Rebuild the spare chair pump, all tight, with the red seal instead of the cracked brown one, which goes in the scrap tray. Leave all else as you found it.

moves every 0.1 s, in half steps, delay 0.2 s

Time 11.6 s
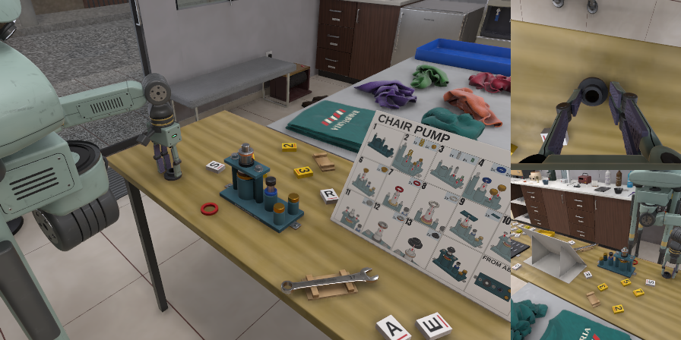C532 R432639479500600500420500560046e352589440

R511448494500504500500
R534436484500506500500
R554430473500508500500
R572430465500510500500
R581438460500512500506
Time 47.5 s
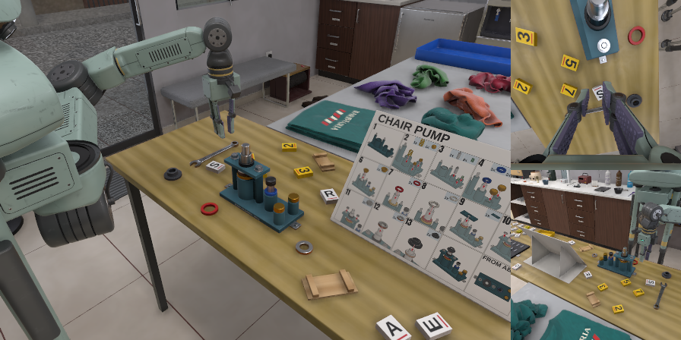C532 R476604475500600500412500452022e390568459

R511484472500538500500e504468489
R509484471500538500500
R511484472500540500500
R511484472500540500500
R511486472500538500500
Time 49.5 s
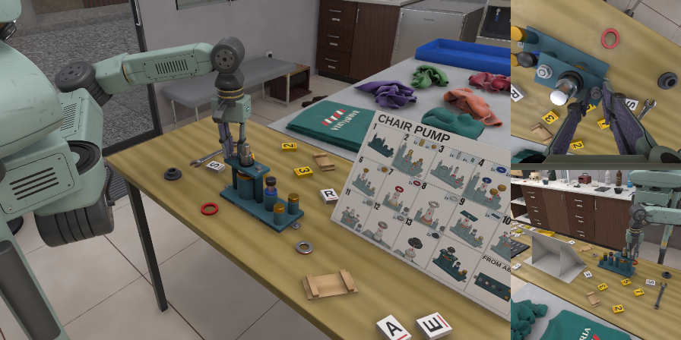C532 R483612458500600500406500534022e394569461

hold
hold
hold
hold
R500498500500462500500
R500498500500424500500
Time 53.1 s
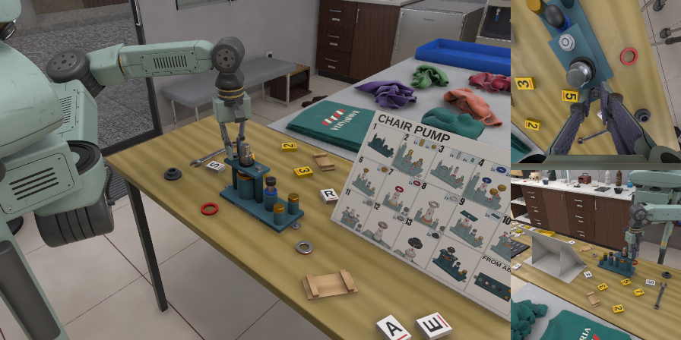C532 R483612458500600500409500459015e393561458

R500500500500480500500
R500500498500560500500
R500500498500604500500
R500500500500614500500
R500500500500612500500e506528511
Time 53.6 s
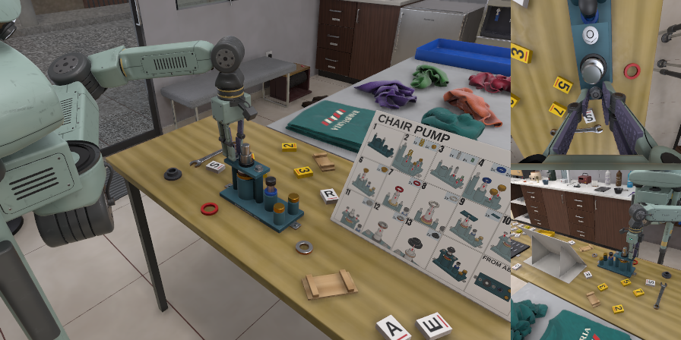C532 R483611457500600500418500443021e393563459

R500500502500612500500e503512505
R500500502500612500500e500498500
R500500500500614500500e502500500
R500500500500614500500e500496498
R500500500500612500500e502500500
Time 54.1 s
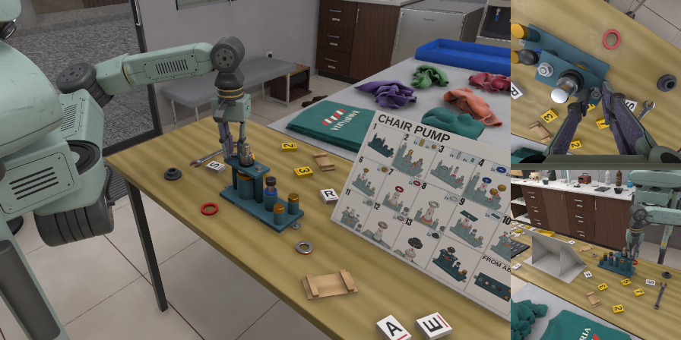C532 R483611458500600500409500541021e394569461

R500500500500614500500
R500500498500596500491
R500500500500522500500
R500500500500440500500e494470489
R500498500502396500500
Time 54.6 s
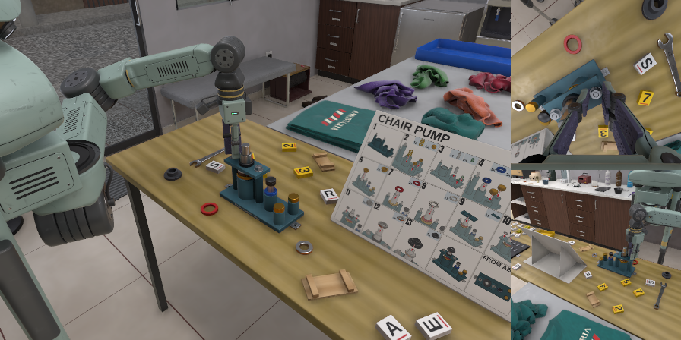C532 R483611458500600500477500597019e395573463

R500498500502386500500
R500498500500386500500
R500498500500386500500
R500498500500386500500e498482491
R500498500500386500500e500504502
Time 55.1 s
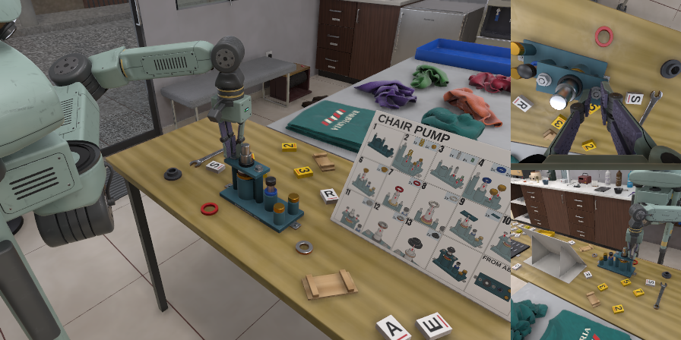C532 R483611458500600500408500540015e393564459

R500498500498390500500e500504502
R500498500500386500500e500500500
R500498500500388500500e500496498
R500498500500396500500e498494498
R500498500500432500500
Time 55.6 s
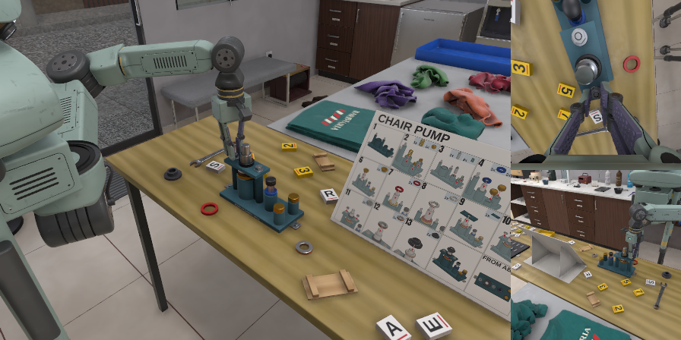C532 R483611458500600500413500450015e393561458

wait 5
R500498498
hold
hold
R500498498500544500507
R500498498500590500500
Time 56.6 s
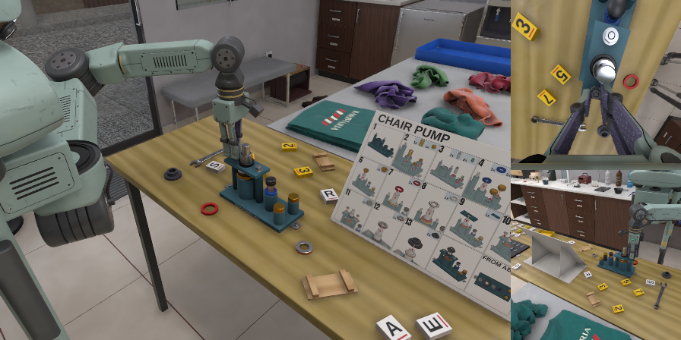C532 R483611458500600500448500415015e393560457

R500498500500612500500
R500500500500616500500
R500502500500612500500e505518507
R500502500500612500500e504508503
R500500500500612500500e500494498
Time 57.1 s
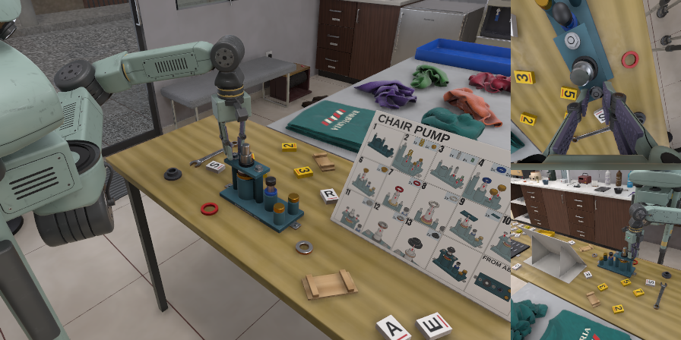C532 R483611457500600500404500472022e394569461

R500500500500612500500e502500500
R500500500500614500500e500494498
R500500500500614500500e504506503
R500500502502614500500
R500500500502596500490
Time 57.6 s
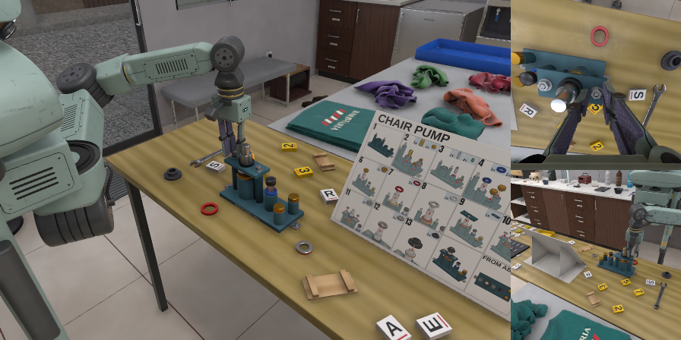C532 R483611457500600500425501566022e394569461

R500500500500522500500
R500500500500440500500
R500500500500396500500e489456484
R500500500500386500500
R500500500500384500500
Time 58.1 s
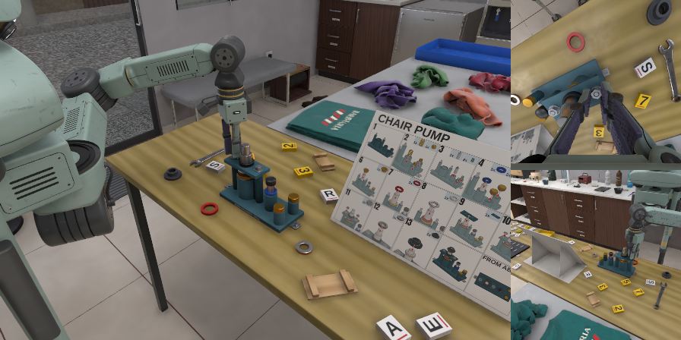C532 R483611457500600500466500594016e395572462

R498500500500386500500
R498498500500388502500e498480491
R498498500498388502500
R500498500498388500500e500496498
R500498500500388500500e500500500
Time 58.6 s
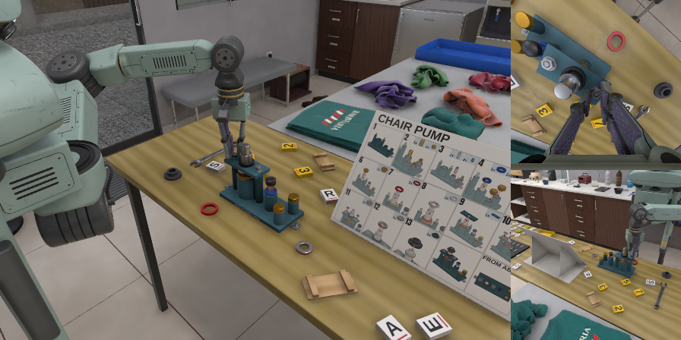C532 R483611458500600500400500509015e393562458

R500498498500386500500e501508504
R500498498500404500510
R500500498500478500506
R500500498500562500500
R500500498500606500500
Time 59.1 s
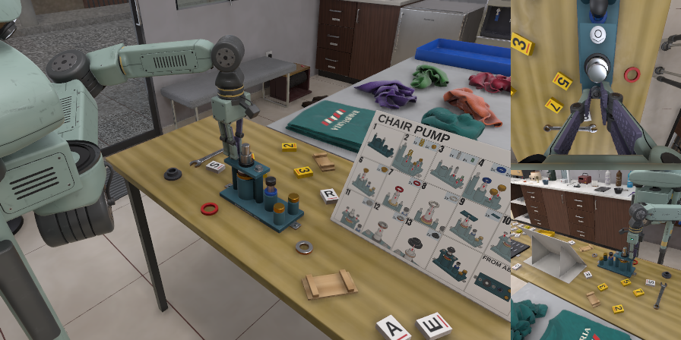C532 R483611458500600500437500422015e393561458

R500500498500614500500
R500500500500612500500e504528511
R500500502500612500500e501512504
R500500500500612500500e504508503
R500500500500616500500e502500500
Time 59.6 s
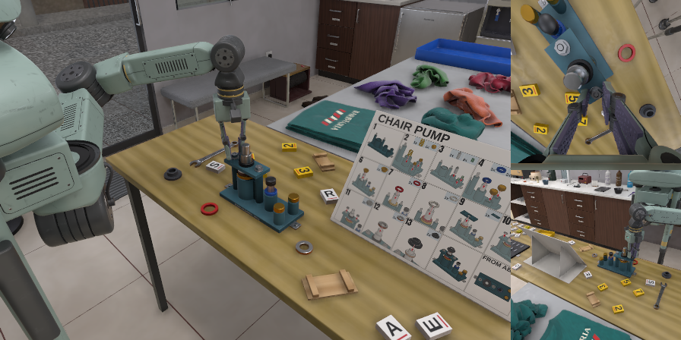C532 R483611457500600500400500491021e394569461

R500500500500614500500e502500500
R498498500500612500500e500494498
R500500500500612500500
R500500500502598500491
R500502500500522500500e500506502
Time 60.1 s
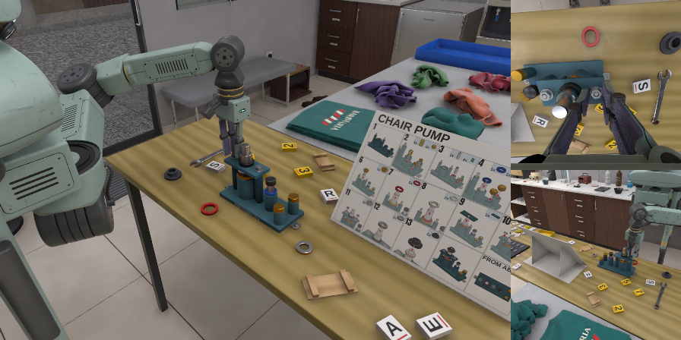C532 R483611457500600500441500581021e394570461

R500500500500440500500
R500498500500396500500
R500498500500384500500
R500498500500388502500e492448478
R498498500500388502500e497466485
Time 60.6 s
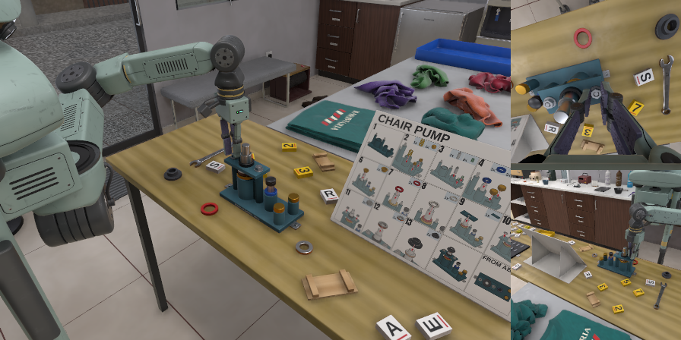C532 R483611458501600500439500580015e394568461

R498498500500388500500e497486493
R500498500500386500500e498498500
R500498498500386500500e500494498
R500498498500386500500e500496498
R500498498500388500500e498496498
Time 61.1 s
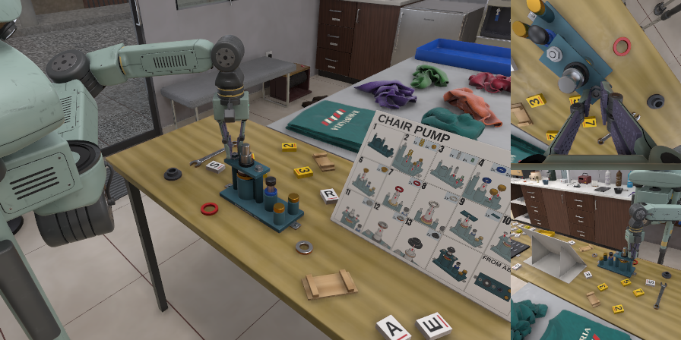C532 R483611458500600500401500490015e393561458

R500498498498402500506e501514506
R500498498498480500500
R500498498500560500500
R500500500500604500500
R500502500500614500500e508534514
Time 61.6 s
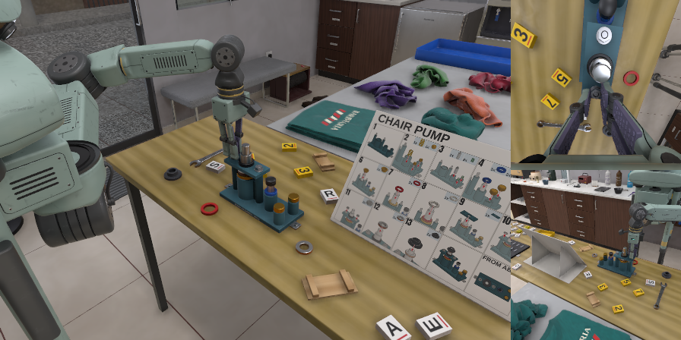C532 R483611458500600500436500423019e393563459

R500502502500614500500e503518507
R500500500500614500500e500500500
R500500500500614500500e502500500
R500500500500614500500e500494498
R500500500500614500500e500500500
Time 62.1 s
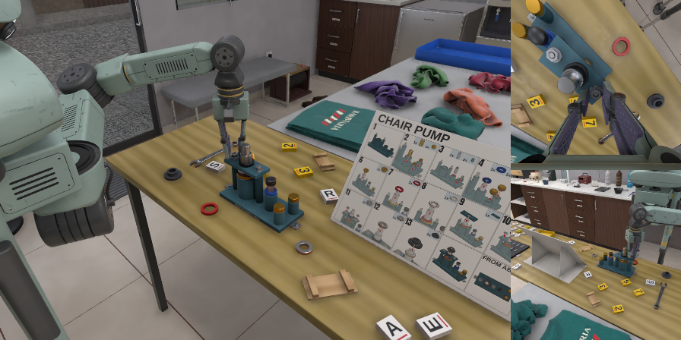C532 R483611458500600500401500511021e394570461

R500500500500612500500
R500500500500614500500e505518507
R502500500500596500491e500498500
R500498500502520500500
R500500500500438500500
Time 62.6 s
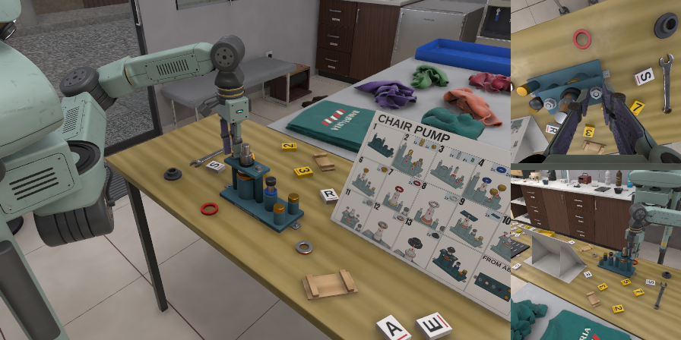C532 R483611458500600500459500591021e395572462

R500500500500396500500e489456482
R500500500500388500500
R500500500500386500500
R500500500500388500500e497486493
R500500500500386500500e500504502
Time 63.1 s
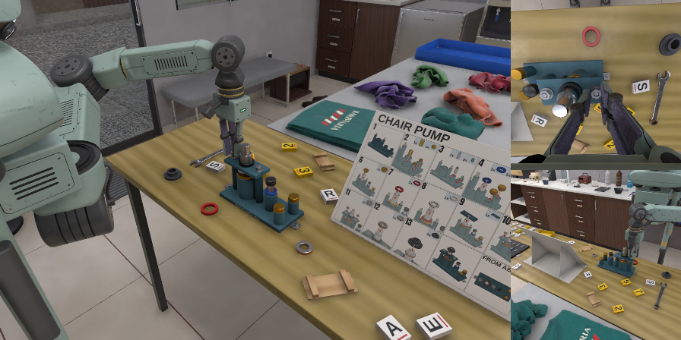C532 R483611457500600500432500573015e393563459

R500500500500388500500e500500500
R500500500500386500500e500500500
R500500500500386500500e498496498
R500500500498388500500e500504502
R500500498498396500500e500500500
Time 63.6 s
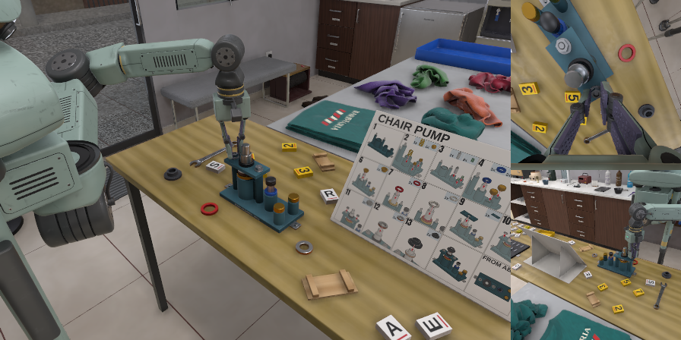C532 R483611458500600500405500469015e393561458

R500500498500432500500
hold
hold
hold
R500502498500546500507
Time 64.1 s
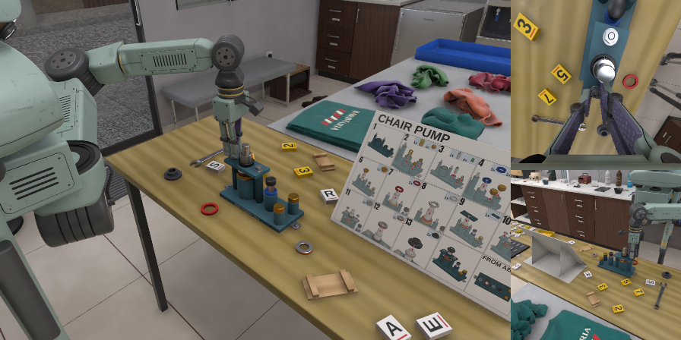C532 R483611458500600500448500414015e393560457

R500502498500592500500
R500502498498612500500
R500502500500616500500
R500502502500614500500e503516507
R500500500500610500500e502506502
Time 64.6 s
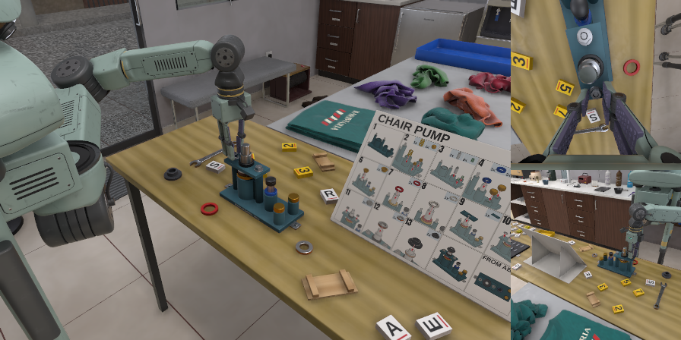C532 R483611457500600500412500452022e394567460

R500498500500612500500e500494498
R500500500500612500500e502502500
R500500500500612500500e498492498
R500500500500612500500e502504502
R500500500502614500500
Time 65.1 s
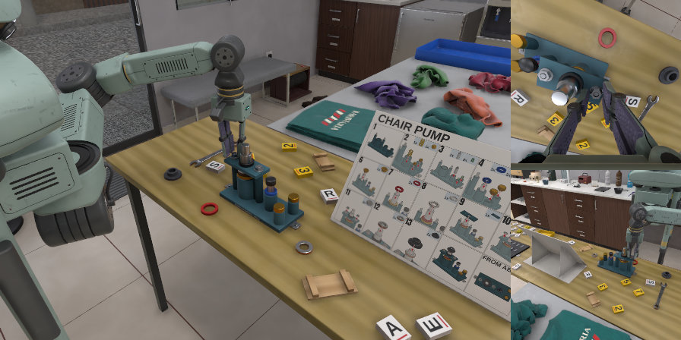C532 R483611458500600500414500551022e394569461

R500502500500596500490
R500500500500522500500
R500500500500440500500
R500500500500396500500e489452482
R500500502500384500500
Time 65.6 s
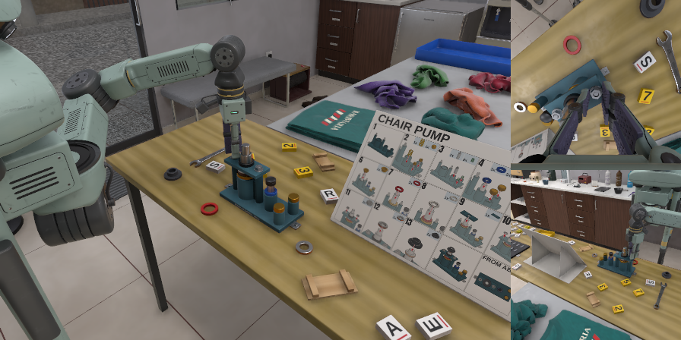C532 R483611458500600500473500596017e395573463

R500500500500388500500
R500500500500388500500
R500500500500386502500e498478491
R498500500500388502500e500494498
R498500500500388500500e500504502
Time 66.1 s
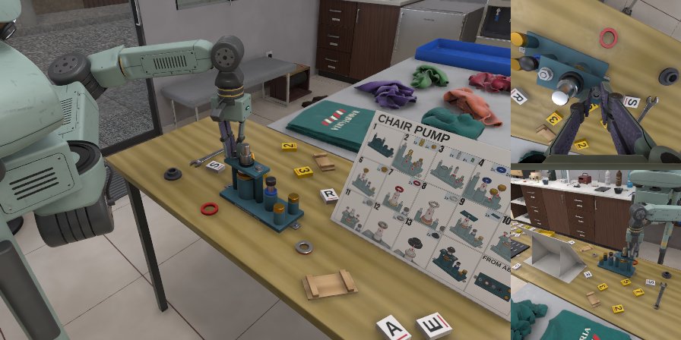C532 R483611458501600500408501539015e393562458

R498500500500386500500e498496498
R500500500500386500500e500500500
R500500500500402500507e502506502
R500500498498480500500
R500500498498562500500
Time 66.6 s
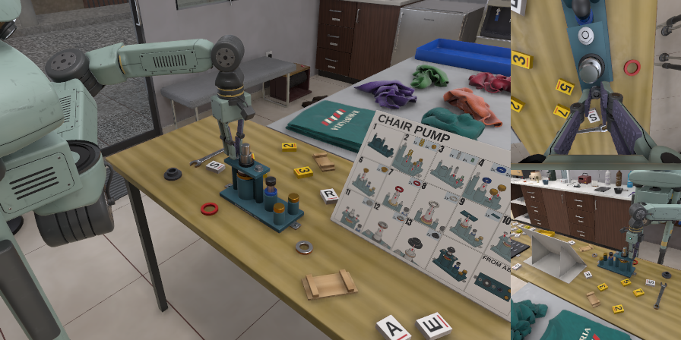C532 R483611458500600501425500434015e393561458

R500500500500606500500
R500500500502612500500
R500500500502614500500e505516507
R500500500500612500500e502500500
R500500500500610500500e498494498
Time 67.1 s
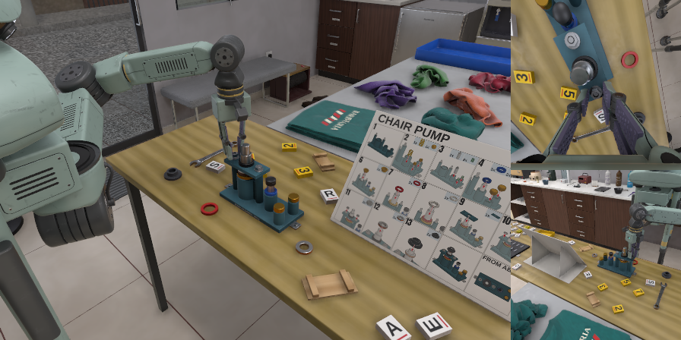C532 R483611457500600500404500471022e394570461

R500500500500612500500e500500500
R500500500500614500500e500494498
R500500500500612500500
R500500500502614500500e508526510
R500500500500598500490
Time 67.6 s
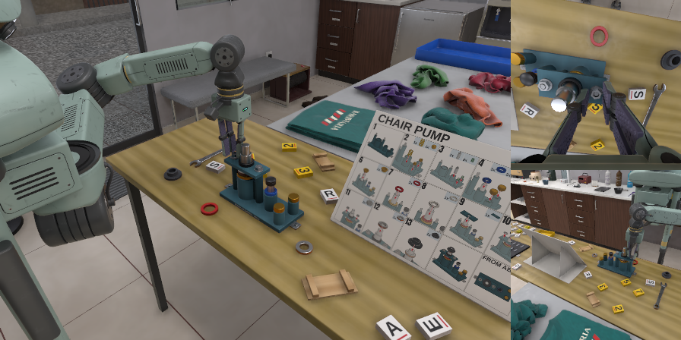C532 R483611457500600500426500567022e394569461

R500500500500522500500
R500500500500440500500
R498500500500396500500
R500500502500386500500
R500498500500386502500e492450480
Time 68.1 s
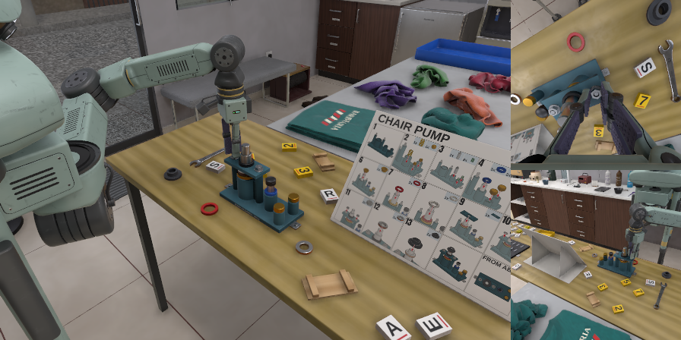C532 R483611457500600500457500590016e395572462

R500498500500386502500
R498498500500388500500e494470487
R498498500500386500500e495484493
R498498500500386500500e498494498
R498498500500386500500e501494496
